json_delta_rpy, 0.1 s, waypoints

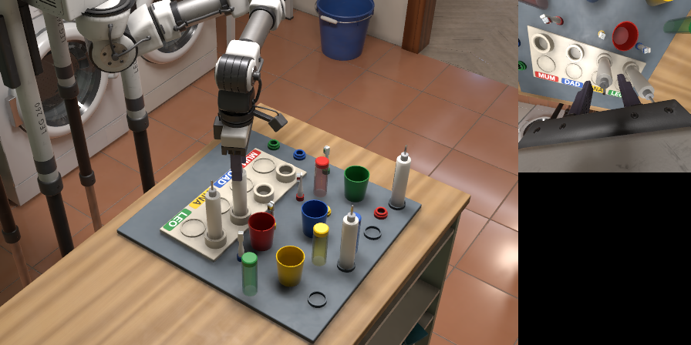R 641 -65 172, 0 0 -100, 49 -87 0, 44. Base. Camera 1347 -955 1151, -45 61 -66, 81 59 -1

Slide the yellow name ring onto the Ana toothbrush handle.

{"arm": {"position": {"x": 0.0, "y": 0.0, "z": 40.0}, "rotation": {"roll": 0.2, "pitch": 0.2, "yaw": 0.0}}, "base": {"forward": 0.7, "left": -0.5, "turn_left": 0.0}}
